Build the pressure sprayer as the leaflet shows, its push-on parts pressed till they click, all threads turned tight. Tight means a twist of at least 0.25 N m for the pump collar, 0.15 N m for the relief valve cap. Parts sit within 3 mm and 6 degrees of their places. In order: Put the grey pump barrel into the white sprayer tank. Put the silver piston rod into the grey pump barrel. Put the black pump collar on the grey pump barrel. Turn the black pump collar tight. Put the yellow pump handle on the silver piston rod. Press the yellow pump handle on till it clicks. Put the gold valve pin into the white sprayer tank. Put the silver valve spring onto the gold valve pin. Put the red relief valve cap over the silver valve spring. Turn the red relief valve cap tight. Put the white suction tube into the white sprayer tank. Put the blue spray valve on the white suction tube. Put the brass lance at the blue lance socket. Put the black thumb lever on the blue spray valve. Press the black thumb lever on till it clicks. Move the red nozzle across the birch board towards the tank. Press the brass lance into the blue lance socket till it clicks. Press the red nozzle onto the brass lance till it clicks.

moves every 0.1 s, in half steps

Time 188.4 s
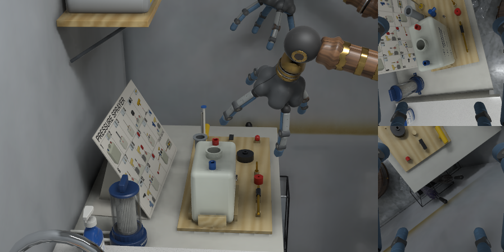C526 R559674776460591488487507599195t500390679i609500679m500609679r391500679e673645738 L544670616478584549594505534195t500610679i610500679m500390679r390500679e661628565

R504498502 L504498502
B498504498
B494514494
B490527488
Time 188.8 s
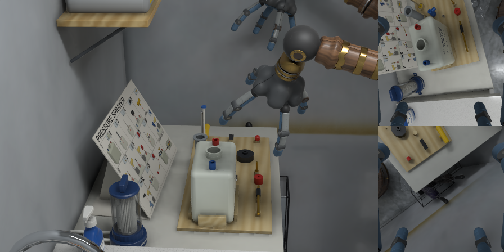C526 R561674775460591488488508599195t500390679i609500679m500609679r391500679e674645736 L543670616478584549594505533195t500610679i610500679m500390679r390500679e660628562

R502496490 B486538483
B483545480
B482546480
B484542482
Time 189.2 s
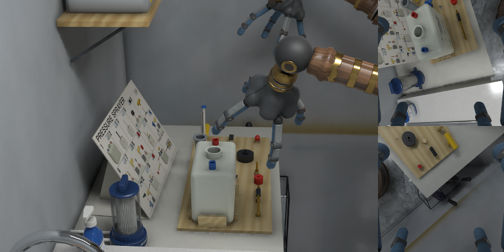C526 R565673759460591491494507600195t500390679i609500679m500609679r391500679e676645716 L538670600481584551596505527195t500610679i610500679m500390679r390500679e653628544

L501498507 B487534485
B492522490
B497509495
hold
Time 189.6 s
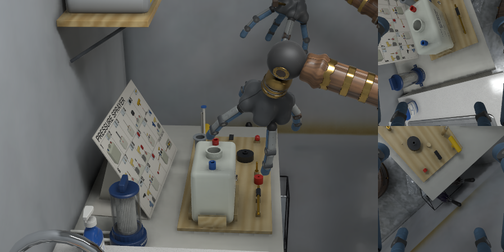C526 R566673754459591492497507600195t500390679i609500679m500609679r391500679e676645705 L536670596483584551597505525195t500610679i610500679m500390679r390500679e647628534

hold
hold
hold
hold
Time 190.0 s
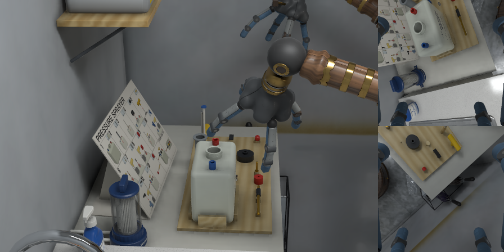C526 R567674755459591492497507600195t500390679i609500679m500609679r391500679e676645706 L536670598483584551597505525195t500610679i610500679m500390679r390500679e647628534

hold
hold
hold
hold
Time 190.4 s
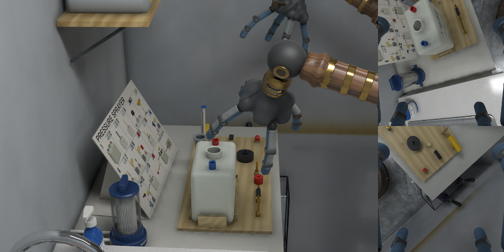C526 R566673754459591492496507600195t500390679i609500679m500609679r391500679e676645705 L536670596483584551597505525195t500610679i610500679m500390679r390500679e647628534

R503500503
R500498497 L504498499
R493494493
R483490488500500503500
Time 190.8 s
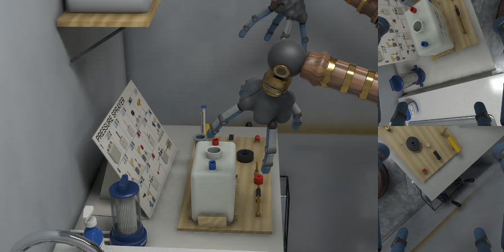C526 R565673754459591492497507600195t500390679i609500679m500609679r391500679e676645706 L536670597483584551597505525195t500610679i610500679m500390679r390500679e648628534

R472486482498498504500
R462482475497498506500
R453478471497498506500
R444474465498498507500
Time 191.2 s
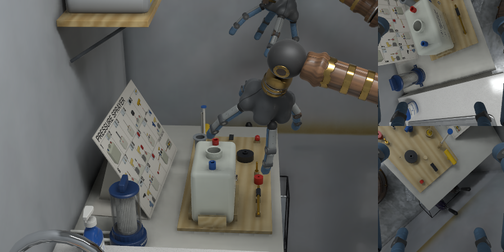C526 R557670749456589490495509600195t500390679i609500679m500609679r391500679e671644707 L536670596483584551597505525195t500610679i610500679m500390679r390500679e648628534

R437470457497498508500e471492519
R435466449497498508500e468490525
R433464447497498508500e465490525
R431462439497496508500e460488525
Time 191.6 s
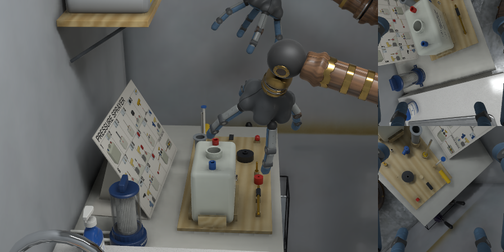C526 R539662736451587488493510599195t500390679i609500679m500609679r391500679e664643712 L536670596483584551597505525195t500610679i610500679m500390679r390500679e648628534

R429460435494496508500e458484526
R431462428494496508500e457482527
R435464423496496507500e457480530
R441466421497494506500e457480530
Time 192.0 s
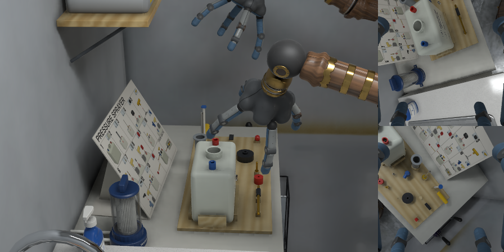C526 R523654720448584484490513599195t500390679i609500679m500609679r391500679e655639718 L536670596483584551597505525195t500610679i610500679m500390679r390500679e648628534

R445470419497494506500e455476531
R451478420e457476533
R459484423497496503500e458474534
R468490426e461472537
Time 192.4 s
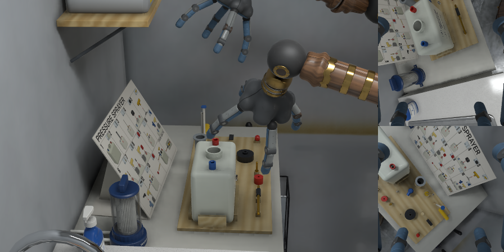C526 R512650702448583481487514598195t500390679i609500679m500609679r391500679e645633725 L536670596483584551597505525195t500610679i610500679m500390679r390500679e648628534

R475498430499498499500e462468536
R482508434500498497500e462468536
R489518442500498497500e467468537
R495524452502500496500e469468537
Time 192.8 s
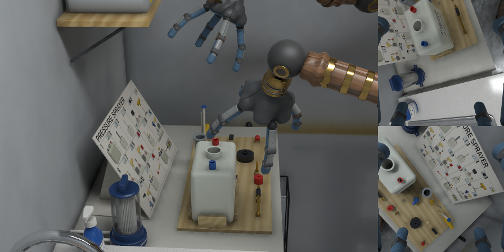C526 R508653688450585482486513598195t500390679i609500679m500609679r391500679e637627733 L536670596483584551597505525195t500610679i610500679m500390679r390500679e648628534

R501530463503502494500e469466537
R506536472503502494500e472466538
R510542482504502493500e475466535
R513544490504504493500e475466532
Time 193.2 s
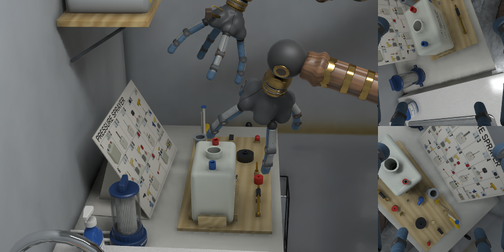C526 R508662683454588487490510599195t500390679i609500679m500609679r391500679e632620740 L536670596483584551597505525195t500610679i610500679m500390679r390500679e648628534

R514546500504504493500e478466532
R517544506504504493500e481468529
R517542512504506493500e482470525
R518542516506506494500e484472524
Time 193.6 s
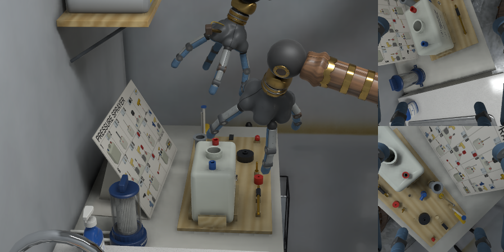C526 R511672684458590492495506600195t500390679i609500679m500609679r391500679e628613747 L536670596483584551597505525195t500610679i610500679m500390679r390500679e648628534

R518538519506506494500e485474522
R518534522506504494500e487478518
R515528522504504496500e488480514
R512524519504504496500e490482512
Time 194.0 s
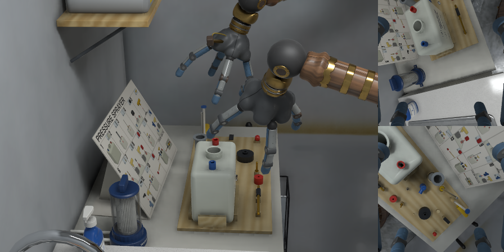C526 R514680689461592497498502600195t500390679i609500679m500609679r391500679e626609751 L536670596483584551597505525195t500610679i610500679m500390679r390500679e648628534

R511518517503504497500e491486508
R510512513e494490506
R507504507501500499500e494492503
R506500503
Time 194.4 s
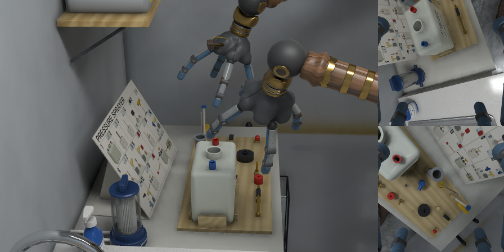C526 R515683691462592499500501600195t500390679i609500679m500609679r391500679e626606753 L536670596483584551597505525195t500610679i610500679m500390679r390500679e648627534

hold
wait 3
R504498502
R506496500
hold
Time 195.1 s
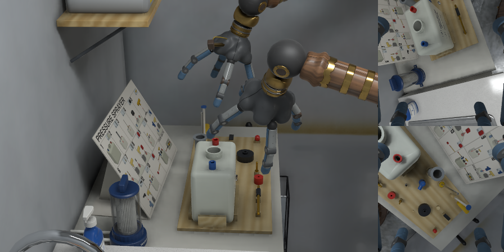C526 R515682691462592499500501600195t500390679i609500679m500609679r391500679e626606753 L536670596483584551597505525195t500610679i610500679m500390679r390500679e648628534

hold
hold
R499514501501494501500t500504500i496500500m500496500r504500500 L497504494486500505500
R491528503506488503500t500510500i490500500m500490500r510500500 L493508487474498511500
R487540501510480507500t500512500i488500500m500488500r512500500e489498491 L492508486469498513500
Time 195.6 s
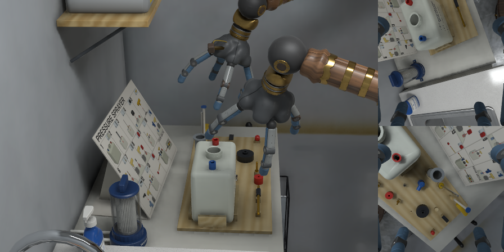C526 R514686691461592499495499600190t500395679i605500679m500605679r395500679e625607753 L534672595479588543596511524195t500610679i610500679m500390679r390500679e647627533

R484546501512472510500t500510500i489500500m500489500r511500500e489496494 L492510483466498513500
R486548502514470512500t500507500i489500500m500489500r511500500e490496493 L493510484464498515500
R486546502514468509500t500505500i489500500m500489500r511500500 L493512484463500513500
R487544501515468505500t500505500i489500500m500489500r511500500 L491514481464502512500
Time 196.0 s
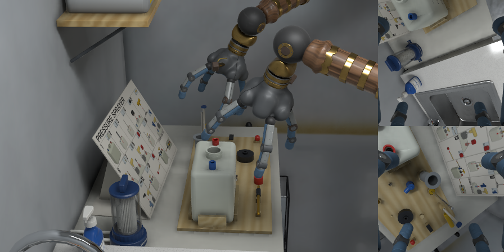C526 R510696691455589500474487596164t500407679i590500679m500590679r410500679e623606751 L532675590469593518594527520195t500610679i610500679m500390679r390500679e646626531

R487544501517468500500t500506500i489500500m500489500r511500500 L486520477464502512500
R486542500516470493500t500507500i489500500m500489500r511500500 L480530464467508512500e476496484
R484538501514472486500t500508500i489500500m500489500r511500500 L474538453474514508500e477488475
R487536501513474482500t500509500i489500500m500489500r511500500 L472546444491518503500e485480470
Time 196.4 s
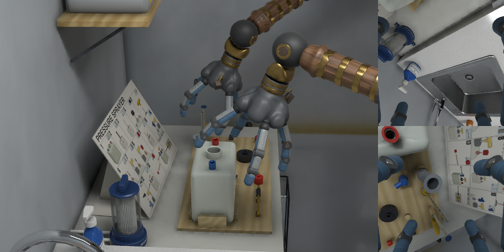C526 R506706692460592501451478585143t500415679i577500679m500577679r423500679e615602745 L526681582463593498593537506195t500610679i610500679m500390679r390500679e641625528

R487532501512476478500t500509500i489500500m500489500r511500500 L470550443507522496500
R490532498511480473500t500509500i488500500m500488500r512500500 L479548451514520495500
R492528500509482472500t500509500i488500500m500488500r512500500 L485540464517516498500
R494526500506486475500t500509500i488500500m500488500r512500500 L493528481511510500500
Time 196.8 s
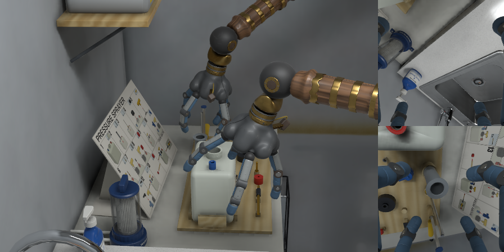C526 R504715691478597503434483573118t500426679i564500679m500564679r436500679e603597730 L520692572466593511594534495195t500610679i610500679m500390679r390500679e640620521

R494520503503488480500t500511500i488500500m500488500r513500500 L500516492506504500500
R499520501503490483500t500512500i487500500m500487500r513500500 L501512499503504500500
R501520501503494489500t500512500i487500500m500487500r513500500 L503508500496520504500e484482477
R504520499t500513500i487500500m500487500r513500500 L503502500487540507500
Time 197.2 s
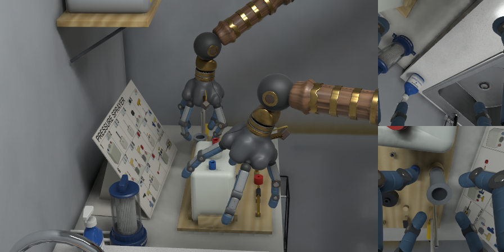C526 R503720692491600504427491568090t500440679i549500679m500549679r451500679e597596709 L520696571466593514593535488195t500610679i610500679m500390679r390500679e639618518

R506512500t500513500i487500500m500487500r513500500 L504498499489534505500
Rt500513499i494500499m500494499r506500499
Rt500513499i494500499m500494499r506500499
Ri498500499m500498499r502500499 L504498504500500500500
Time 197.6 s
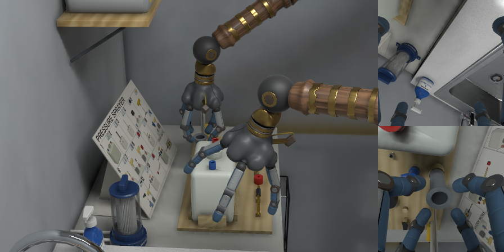C526 R502722691491600504427491568063t500456679i538500679m500538679r462500679e597597705 L520696570467593515589536472195t500610679i610500679m500390679r390500679e636614514

Rt500506498i487500496m500487496r513500496 L503498503
Rt500500501i499500500m500499500r501500500
R507496499t500503501i500500501m500500501 L503498497
R510494499t500502501 L506496497
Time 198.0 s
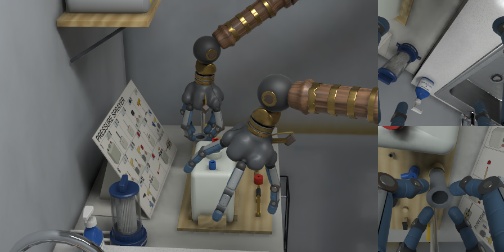C526 R503722691491599504427490568053t500461679i534500678m500534678r467500678e597597705 L520696570467593515589536472195t500610679i610500679m500390679r390500679e636614514

Rt500505498i494500498m500495498r505500498
Rt500502500i501500500m500501500r499500501
Rr499500501
hold
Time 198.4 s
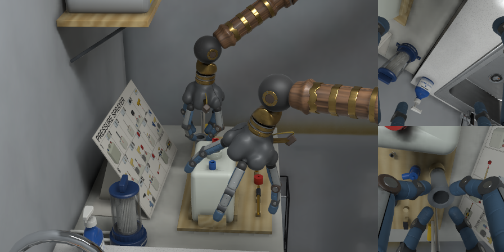C526 R503722692491599504427490568049t500465679i533500678m500534678r466500678e597597707 L520695570467593515589536472195t500610679i610500679m500390679r390500679e636614514

hold
hold
Re496502504 Le494508497
Re497506520 Le493512496
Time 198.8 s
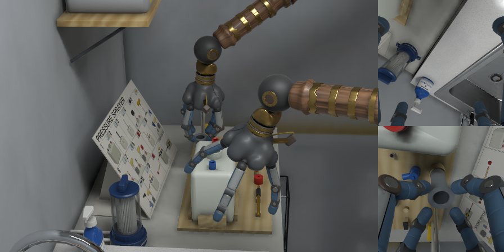C526 R503722691491599504427490568051t500465679i535500678m500535678r465500679e597597708 L520696570467593515589536472195t500610679i610500679m500390679r390500679e636614514

R504494502e497512525 L503496503e494518494
Re497514525 Le494520494
Re498518527 L503496500e494522494
Re498520527 Le493526493
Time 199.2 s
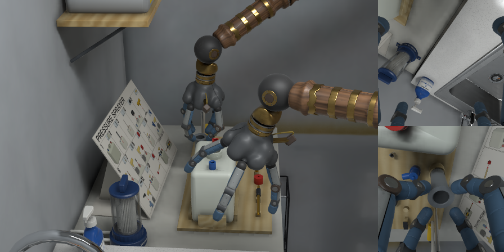C526 R503722691491599504427490568051t500465679i535500678m500535678r465500679e597600716 L520695570467593515589536472195t500610679i610500679m500390679r390500679e636618512

Re496522528 Le492528491
Re497522525 Le492530491
Re497522523 Le492532491
Re497524523 Le492532491
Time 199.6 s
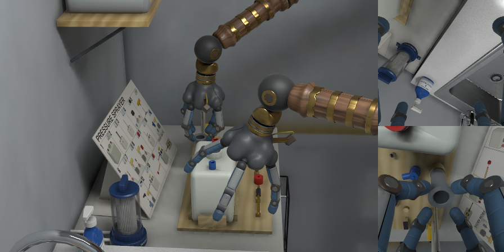C526 R503722691491599504427490568051t500465679i535500678m500535678r465500679e597605725 L520695570467593515589536472195t500610679i610500679m500390679r390500679e636624510

Re497524520 Le492534491
Re495524518 Le489532491
Re495524515 Le489532491
Re495524515 Le489532491
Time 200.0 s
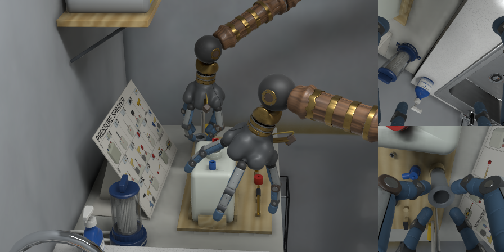C526 R503721691490599504427490568051t500465679i535500678m500535678r465500679e597611731 L520695570467593515589536472195t500610679i610500679m500390679r390500679e635631508

Re495524513 Le487532493
Re495524513 Le487532493
Re494520508 Le487528493
Re494516506 L504500502e487524493
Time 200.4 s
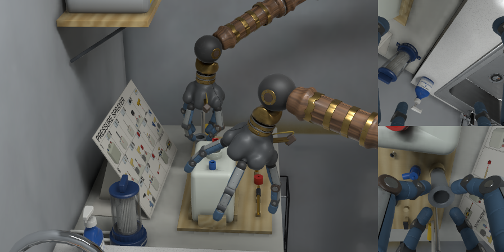C526 R503721691491599504427490568051t500465679i535500678m500535678r465500679e597616735 L520695570467593515589536472195t500610679i610500679m500390679r390500679e633638506

R504500502e494514503 Le489520494
Re497512500 Le490516496
hold
Re497506494 Le492508500
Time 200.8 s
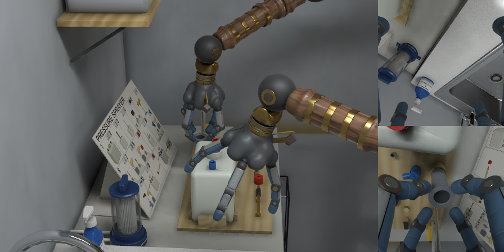C526 R503721691491599504427490568051t500465679i535500678m500535678r465500679e597618737 L520695570467593515589536472195t500610679i610500679m500390679r390500679e632641505

hold
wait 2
L503500500
hold
R503500500
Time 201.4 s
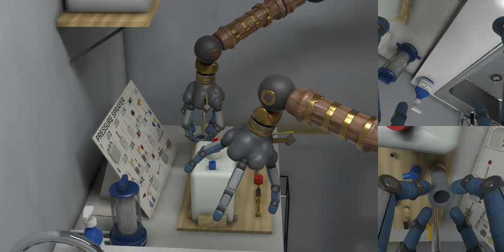C526 R503722691491599504427490568051t500465679i535500678m500535678r465500679e597618737 L520695570467593515589536472195t500610679i610500679m500390679r390500679e632642505

R501506501499500496500
R500514500496500493500
R500518500496500493500
R501520501496500493500
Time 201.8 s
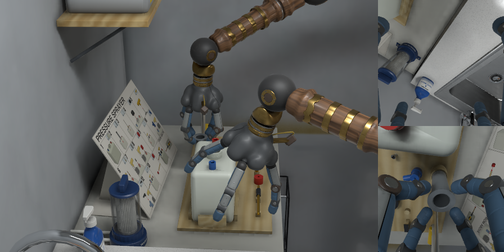C526 R503724691495600502427495568051t500465679i535500678m500535678r465500679e595620733 L520696570467593515589536472195t500610679i610500679m500390679r390500679e632642505

R503516500496500493500
R501510501497500494500
R503502500
hold
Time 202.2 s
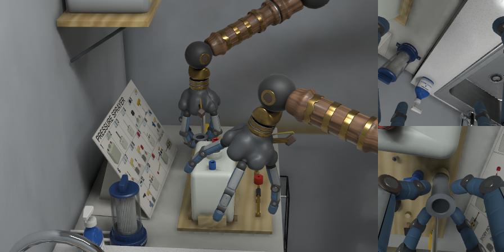C526 R503727691500600500427500568051t500465679i535500678m500535678r465500679e594621729 L520696570467593515589536472195t500610679i610500679m500390679r390500679e632642505

R504498502500500500500
hold
hold
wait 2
R503498500
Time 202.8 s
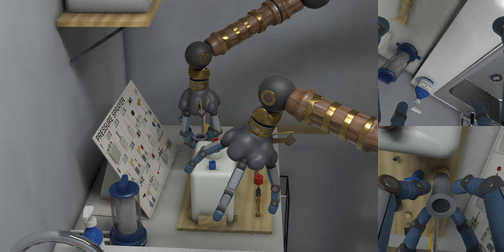C526 R503727691500600500427500568051t500465679i535500678m500535678r465500679e594621728 L520696570467593515589536472195t500610679i610500679m500390679r390500679e632642505

R501500501
hold
hold
hold
Rt500505500i496500500m500496500r505500500
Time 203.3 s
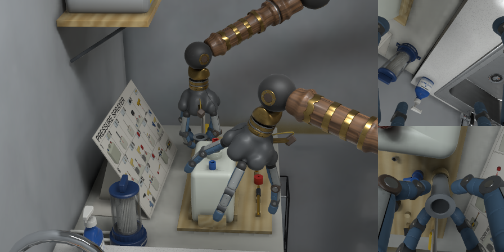C526 R502728691500600500427500568051t500465679i535500678m500535678r465500679e594621728 L520696570467593515589536472195t500610679i610500679m500390679r390500679e632642505

R503500500
Rt500505500i496500500m500496500r505500500
Rt500505500i496500500m500496500r506500500
Rt500505500i496500500m500496500r505500500
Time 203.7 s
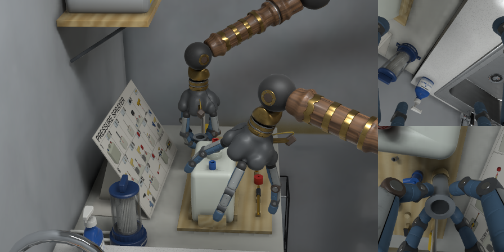C526 R502728691500600500427500568039t500472679i531500679m500531679r471500679e594621727 L520696570467593515589536472195t500610679i610500679m500390679r390500679e632642505

Rt500505500i496500500m500496500r506500500
Rt500505500i496500500m500496500r506500500
Rt500505500i496500500m500496500r506500500
Rt500500499i495500500m500495500r501500499
R504496502t500503499i497500499m500497499r505500498
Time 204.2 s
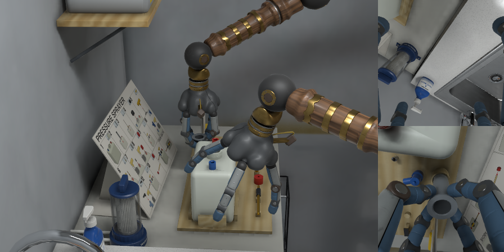C526 R502728691500600500427500568032t500476680i527500679m500527679r475500680e594621728 L520696570467593515589536472195t500610679i610500679m500390679r390500679e632642505

R504490502t500508496i491500495m500491495r512500494
R504482502t500511495i488500493m500488493r516500492
R503468500
R503458500r514499493
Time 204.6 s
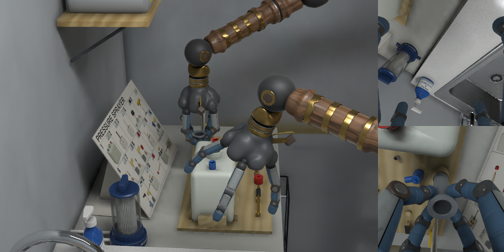C526 R502724691500600500427500568029t500477679i526500678m500526678r477501679e594620730 L520696570467593515589536472195t500610679i610500679m500390679r390500679e632642505

R504450502e493476515
R504442502i488500494m499487494r514499493e491470517
R501428501500496500500t500510495i486500493m499486493r516499492e491466520
R503414497499492499500t500512494i484500492m499484492r518499491e492462521
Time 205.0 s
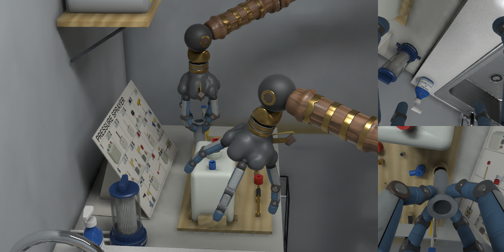C526 R502712691499600500426499567029t500477679i526500678m500526678r477500679e594613736 L520696570467593515589536472195t500610679i610500679m500390679r390500679e632642505

R506404486499482499500m499483492r519499490e490456518
R509402478500472500500e484454510
R512412464501466499500e486460497
R514422454501464499500e483462488
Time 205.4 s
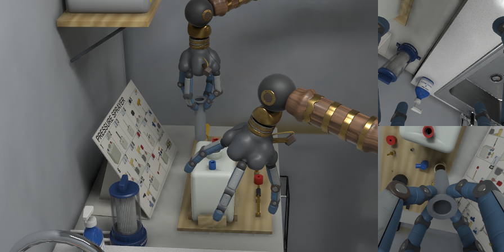C526 R503692687499600500415499552029t500477679i525500678m500526678r477500679e592604741 L520695570467593515589536472195t500610679i610500679m500390679r390500679e632642505

R514432445499464499500e481462483
R516442441499464499500e479468475
R516450435500464500500
R519456433500464500500
